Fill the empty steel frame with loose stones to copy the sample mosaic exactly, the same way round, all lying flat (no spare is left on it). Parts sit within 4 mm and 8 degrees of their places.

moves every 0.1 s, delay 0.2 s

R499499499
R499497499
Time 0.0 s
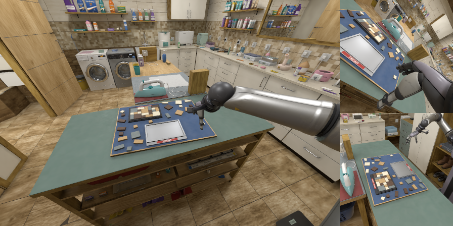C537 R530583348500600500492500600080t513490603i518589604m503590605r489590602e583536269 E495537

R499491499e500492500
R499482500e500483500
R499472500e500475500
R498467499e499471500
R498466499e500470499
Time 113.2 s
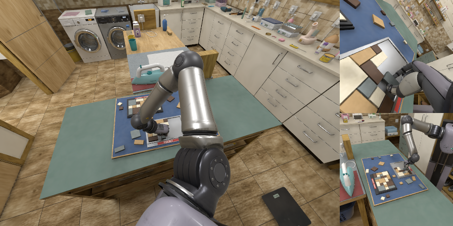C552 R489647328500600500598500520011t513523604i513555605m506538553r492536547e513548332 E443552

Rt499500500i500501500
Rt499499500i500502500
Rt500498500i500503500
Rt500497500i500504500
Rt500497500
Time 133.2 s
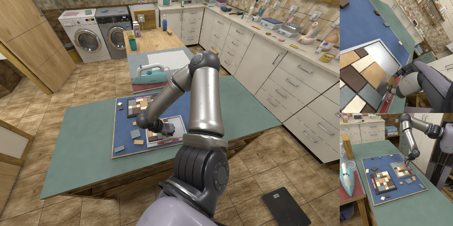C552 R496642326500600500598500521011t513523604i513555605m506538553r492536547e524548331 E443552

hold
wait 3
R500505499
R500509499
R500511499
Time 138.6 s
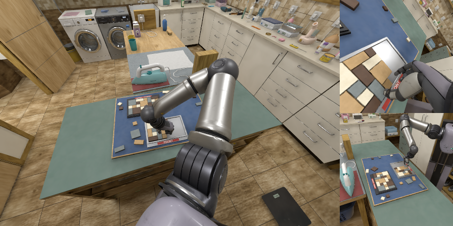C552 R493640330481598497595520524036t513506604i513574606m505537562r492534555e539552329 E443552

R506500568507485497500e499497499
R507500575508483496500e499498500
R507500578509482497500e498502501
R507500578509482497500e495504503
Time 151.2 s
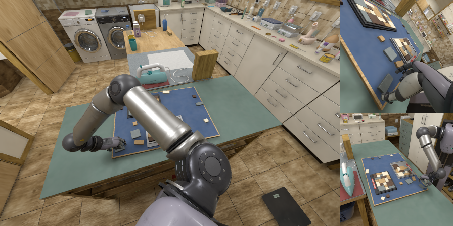C552 R433645309500600500591500541041t513502605i513576605m505537562r492534556e468556314 E443552

R500510500
R500506499
hold
hold
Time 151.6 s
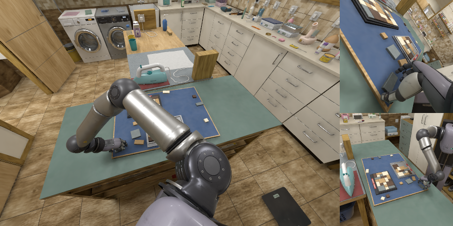C552 R433649309500600500591500541041t513502605i513576605m505537562r492534556e467559314 E443552

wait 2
Rt500507500i500491500
Rt500501500i500497500
Rt500506500i500493500m500500499r500500499
Rt500502500i500495500m499500500r500500499
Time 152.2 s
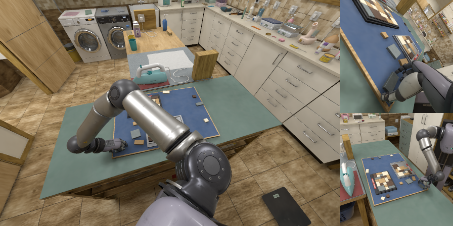C552 R433649309500600500591500541037t513505605i513572605m505537562r492534556e467559314 E443552

Rm499500500r500500501
Rt500499500i500499500m500500501r500500501
Rt500503500i500497500m501500500
Rt501508500i501492500m501500498r500500498
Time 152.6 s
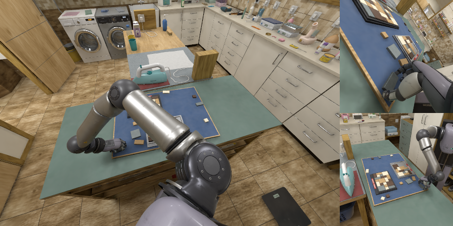C552 R433649309500600500591500541033t513507605i513568605m505537562r492534556e467559314 E443552

Rt501511499i501488499m500500497
Rr500500497
R501497499t500512499i501488498m500500497
R501493499i501487498r500500498
R505487501501503500500m500500497r500500498
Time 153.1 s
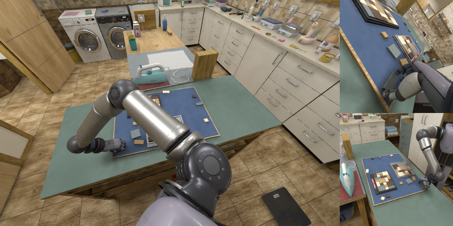C552 R433649309500600500591500541031t513508605i513567605m505537559r492534553e467559314 E443552

R511480505501507500500i501488498r500500498
R523477511500515500500
R536479518500523500500m500500498r500500498
R550485524500531500500
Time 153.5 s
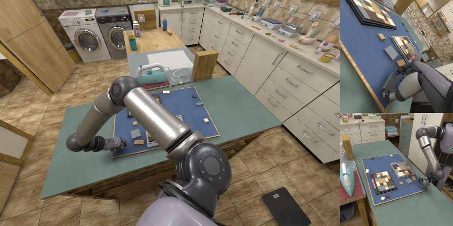C552 R437644311500600500595500533031t512508605i513566605m505537557r492534551e470556316 E443552

R560491529500538500500
R567496532500542500500t501513499m500500498r500501498
R571498534500545499500
R573499534500546499500
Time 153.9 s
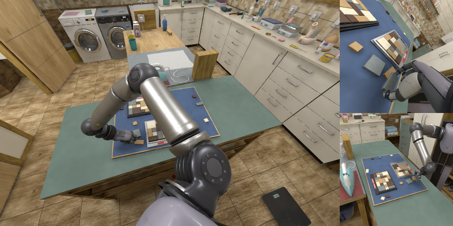C552 R452641319499600500600501500031t512508605i513566605m505537555r492534549e486552326 E443552

R573499534499546499500m500501499r500501499
R573499534500546500500
R573500534500546500500
R573500534500546500500e594528498
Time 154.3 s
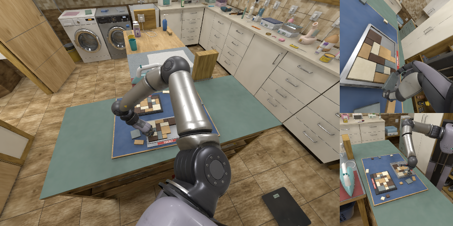C552 R475641330499600500588501452031t513508605i513566605m505537553r492535547e511553333 E443552

R573500534500546499500e599544487
R570500532499544499500
R563502528499540499500e579582469
R553504523499534499500e557571468
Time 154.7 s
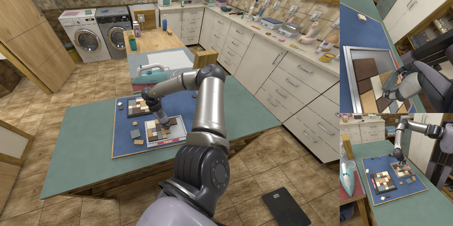C552 R497640341499600501555501416031t513508605i513566605m505538553r492536547e541564331 E443552

R543505518500527499500e535548474
R532504513500519498500e520524483
Re510510491
hold
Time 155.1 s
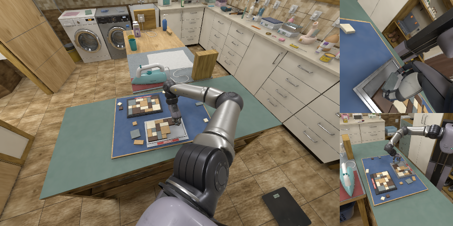C552 R512642348499600500523500403031t513508605i513566605m505538553r492536547e556583322 E443552

hold
hold
R500499500
hold
R500502500
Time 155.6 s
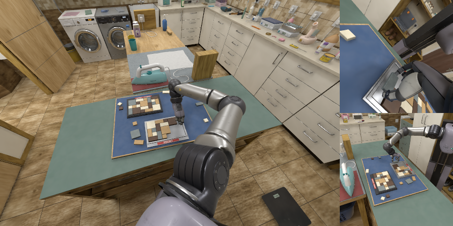C552 R514642349500600500521500402031t513508605i513566605m505538553r492536547e557583321 E443552

R499506499
R499510499
R499509499
R498507499
R496504498
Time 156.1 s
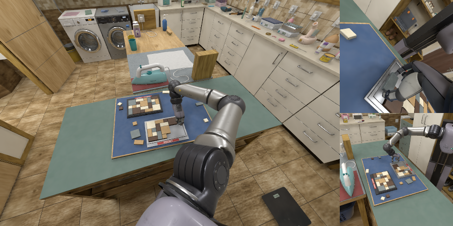C552 R514645349500600500521500402031t513508605i513566605m505538553r492536547e556583321 E443552

R496503498
R497503498
R498504499
R500505499
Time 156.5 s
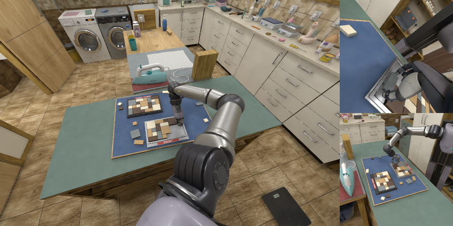C552 R513646348500600500521500402031t513508605i513566605m505538553r492536547e556582322 E443552

hold
R500502499
hold
hold
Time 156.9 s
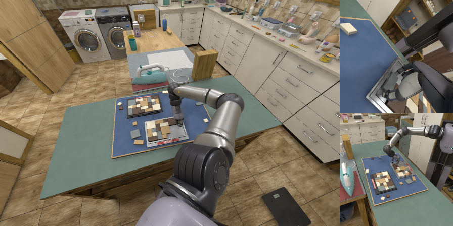C552 R513647348500600500521500402031t513508605i513566605m505538553r492536547e555582322 E443552

hold
Rt500509499i500491499
Rt500503500i500497500
R499500499t500499500i500501500
Rt500498500i500502500
Rt500497500i500503500
Rt500496500i500504500
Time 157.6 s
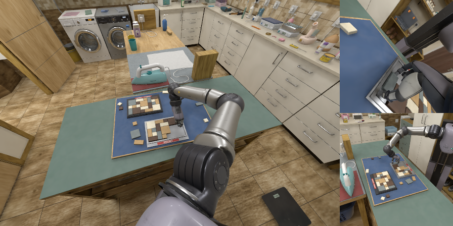C552 R513648348500600500521500402035t513505605i512569605m505538553r492536547e555582323 E443552

Ri500506500m500499504r500499504
Rt500499500m500499506
R500499499501500500500t500501500m500499506r500499505
R501497500503500501500m500500505r500499505
R502496500504501501500m500500504
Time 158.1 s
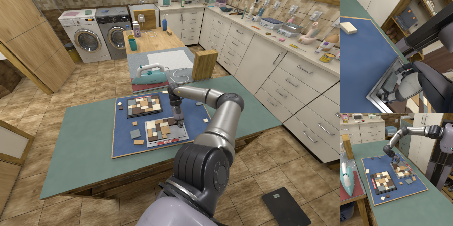C552 R513648348500600500521500402040t513503605i512574605m505537557r492535551e555582323 E443552

R501495501506501501500
R500496502506501501500r500500501
R498497505505500501500
R497498508
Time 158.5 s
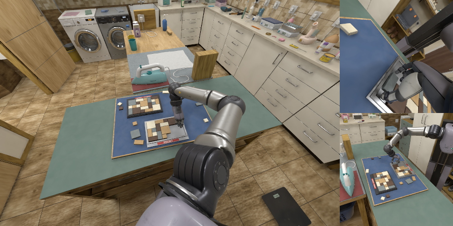C552 R513647349499600504521504402039t513504605i512574605m505536562r492534555e557584320 E443552

R496498511
R496499513
R496499512
R497499511
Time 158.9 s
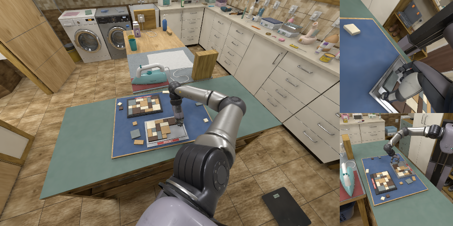C552 R513646352498600507521508402039t513504605i512575605m505536562r492534555e556583322 E443552

hold
hold
R499498499
R500495495
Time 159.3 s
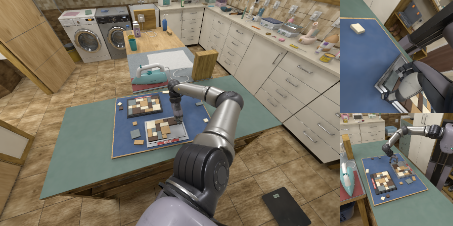C552 R512646355498600507521508402040t513504605i512577605m505536562r492534555e554580324 E443552

R501488493i501496501
R501481494
R501482496i500499500
hold
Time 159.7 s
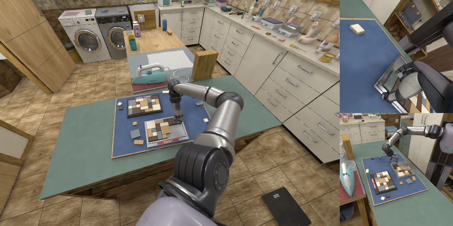C552 R512644354498600508521508402039t513504605i513574606m505536562r492534555e556582322 E443552

hold
R500498499i500501500
hold
hold
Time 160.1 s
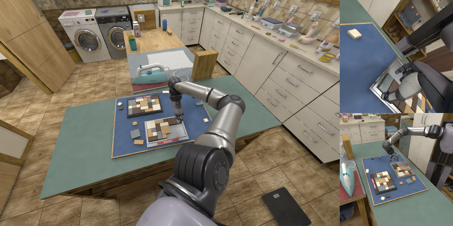C552 R513641353498600508521508402039t513504605i513575605m505536562r492534555e556583321 E443552

R490499501500494499500t500503500i500496500
R481499505500487498500t500511500i500489500
R467499511501477496500t500503500i500497500e451441532
R456499516502469494500i500499500e426432535
R443499520503460493500t500503500i500496500e406438530
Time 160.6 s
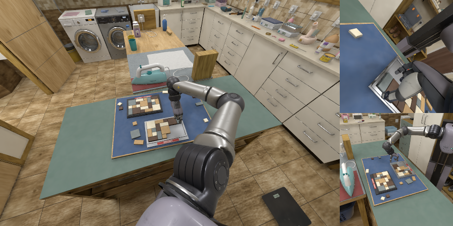C552 R509641354499600507528507404030t513509605i513568606m505536562r492534555e551575326 E443552

R431500522504452492500t500503500i500495500
R422501522505447493500t500504500
R419501522506444493500t499500500
R419501522507443494500t500504499i500495499
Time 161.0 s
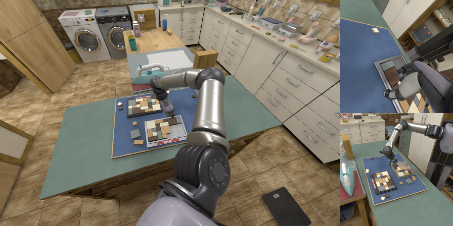C552 R493640361503599511565506424026t513512605i513565606m505536562r492534555e521558334 E443552

R420500523508443495500t500502500i500499500
R421499524509443496500t500503500i500496500
R422499525510443498500t500501500i500502500
R423498526510443499500i500501500
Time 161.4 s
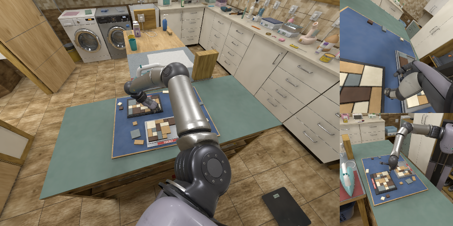C552 R469641369501598519597504475022t513514604i513562605m505536562r492534555e496558332 E443552

R423498526511443501500
R423497527511442503500
R424497527510443504500
R429497526509446505500
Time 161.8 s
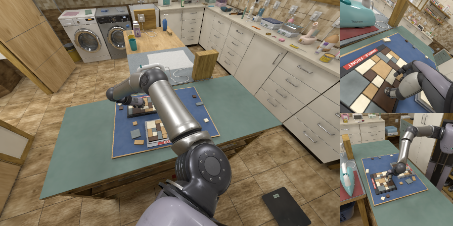C552 R442642378486596525591502542022t513515604i513563605m505536562r492534555e483561327 E443552

R436498524508451505500
R449501520507460505500
R461505516505469505500
R476505510504480504500
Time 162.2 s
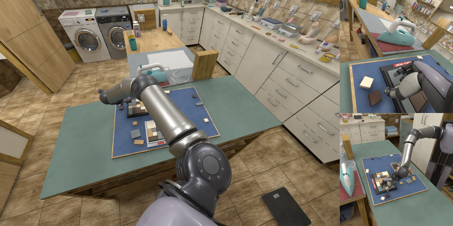C552 R421642386469593520556501583022t513515604i513563605m505536562r492534555e479565325 E443552

hold
R496499503
hold
hold
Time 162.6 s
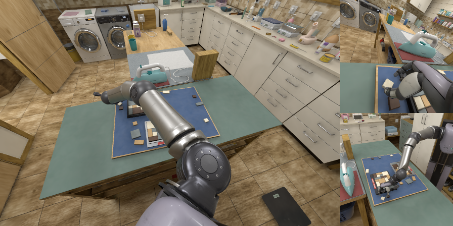C552 R414644388464592517542500591022t513515604i513563605m505536562r492534555e478568324 E443552

hold
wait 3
R501498499
hold
hold
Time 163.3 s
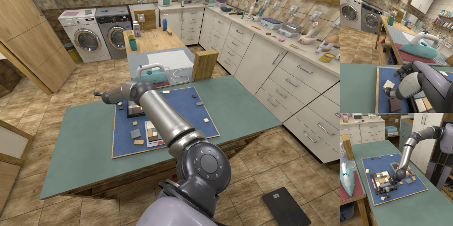C552 R414643389463591517541499591022t513515604i513563605m505536562r492534555e478568324 E443552

hold
R500506499
R500512499499501500500
R499516499
R499514499
R500510499
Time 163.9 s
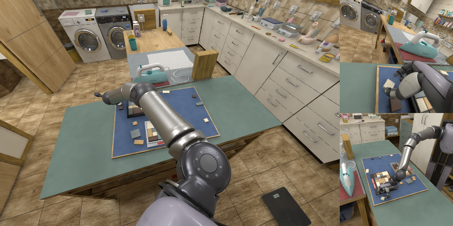C552 R414647389463591517542500591022t513515604i513563605m505536562r492534555e477571324 E443552

R500505498
hold
hold
hold
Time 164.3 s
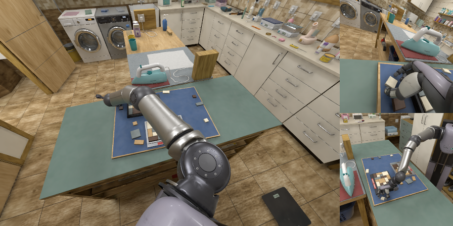C552 R414649389463591517542500591022t513515604i513563605m505536562r492534555e476573323 E443552

R501499499t500508500i500492500
Rt500502500i500497500
Rt500507499i500493499m500500499r500500499
R500499499t500504500i500494500m500500501r500500501
Rt500503500i500495500
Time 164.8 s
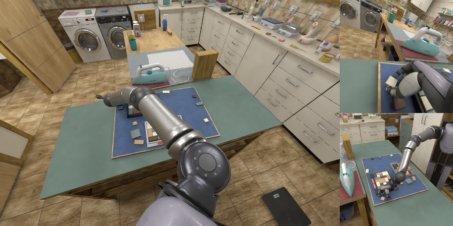C552 R414649389463591517542500591016t513519604i513559605m505536562r492534555e476573323 E443552

Rt500498500i500501500m500500501r500500501
Rt500503500i500497499m500500499r500500499
Rt500508498i501493498m500500497r500500497
Rt500511498i501490497
Rm500500497r500500497
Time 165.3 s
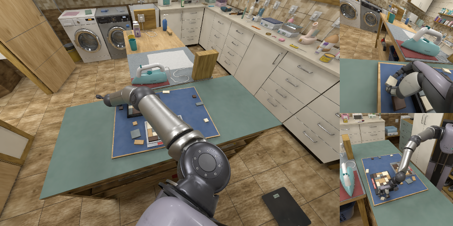C552 R414649389463591517542500591012t513521604i513556605m505536562r492534555e476573323 E443552

R501496499t501511497i502489497m500500497
R501492499r500500498
R504486497501503500500m500500497r500500498
R511479492501509500500t501510498i501489497r500500498
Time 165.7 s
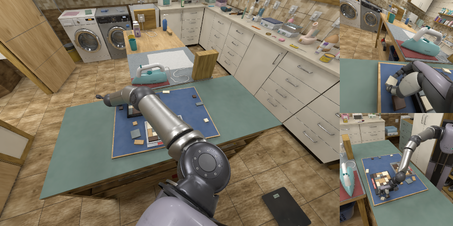C552 R414648389463591517542500591010t513523604i514555605m505536558r492534551e476573323 E443552

R522477485500518500500
R535478477500528500500m500500498r500500498
R547484469500538500500
R557490463500547500500
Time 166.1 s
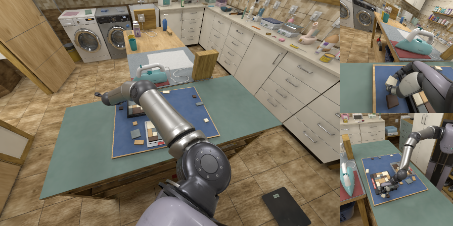C552 R421642385467591524559500581011t513522604i513555605m505537555r492534549e479565325 E443552

R563495459500553499500t501511497i501490497m500501498r500501499
R567497457500556499500
R569498456500557499500
R569499457500557499500
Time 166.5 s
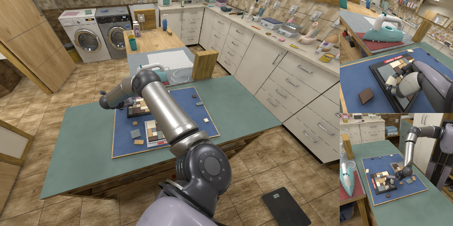C552 R438641375480591536589501546011t513522604i513555605m505537553r492534548e482558326 E443552

R569499457500558499500r500501499
R569499457499558499500
R569499458499558499500
R569499458499558499500
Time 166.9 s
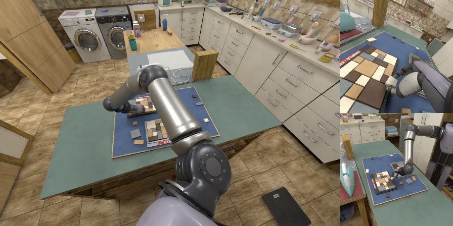C552 R459641362504591541599501487011t513522604i513555605m505538553r492535547e489556329 E443552

R569499459499558499500
R569499459499559499500
R567499461499556499500
R562499463499552499500
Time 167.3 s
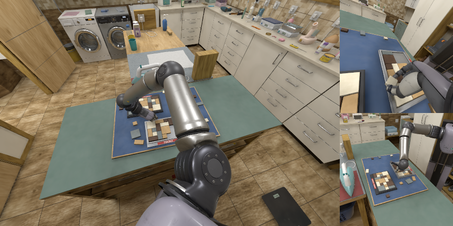C552 R481641350526591531574501433011t513522604i513555605m505538553r492536547e505556333 E443552

R552501468499544499500
R541503474499535499500
R527504481499524499500
R515503489499514500500
